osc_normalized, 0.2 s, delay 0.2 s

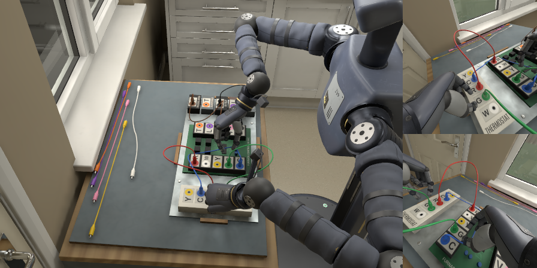R 418 65 84, -9 38 -92, 97 26 2, 10, tips 16 29 124, 15 64 125, 6 44 75, -10 40 66, -21 39 59. L 426 264 85, -12 -38 -92, -99 15 7, 9, tips 15 -30 124, 15 -64 126, 6 -43 73, -10 -41 65, -22 -40 58. Base. Camera 445 889 977, 5 -70 -71, -100 -8 1

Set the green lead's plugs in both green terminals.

[-0.009, -0.035, 0.033, -0.129, -0.046, 0.121, 0.79, 0.000, 0.000, 0.000, 0.000, 0.000, 0.000, 0.000, 0.000, 0.000, 0.000, 0.000, 0.000, 0.000, 0.000, 0.000, -0.004, 0.039, 0.032, 0.109, -0.076, -0.170, 0.82, 0.000, 0.000, 0.000, 0.000, 0.000, 0.000, 0.000, 0.000, 0.000, 0.000, 0.000, 0.000, 0.002, 0.007, 0.009, 0.000, 0.000, 0.000]
